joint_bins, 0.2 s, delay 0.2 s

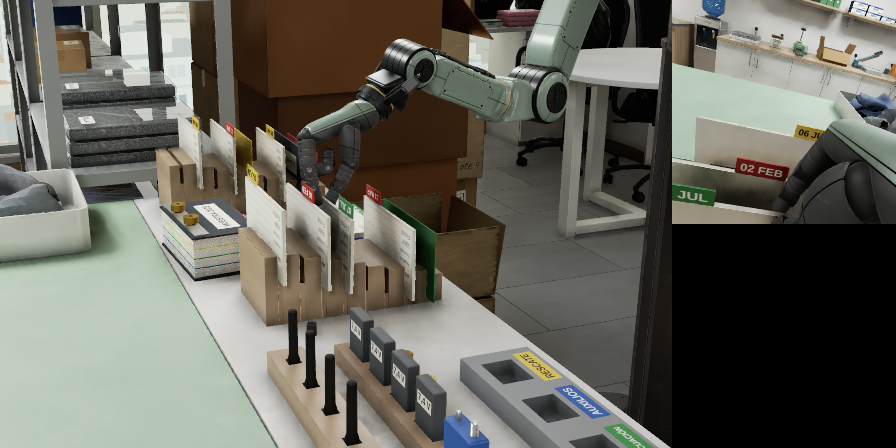R joints -49 21 90 -10 -64 42, 535 524 162, 3 39 -92, 96 23 13, 0, tips 15 46 147, 22 66 151, 8 54 76, -14 51 68. Torso joints 710. Base. Camera 286 1945 583, 15 -94 -31, -99 -16 -1

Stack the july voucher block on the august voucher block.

128 128 128 128 128 128 10 130 123 128 127 133 127 128 127 132 128 127 132 128 128 128 128
